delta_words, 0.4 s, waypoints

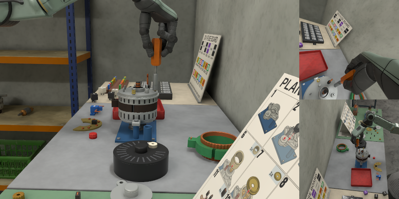R 21 67 852, 0 100 0, 83 0 56, 20, tips 19 37 148, 31 76 150, 7 75 149, -13 50 69. Base. Camera 323, 0 25 97, 100 -2 0

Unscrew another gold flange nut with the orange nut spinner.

R near 1 ccw 36 close 15t502523492i498487496m500489496r499501499 B500500500
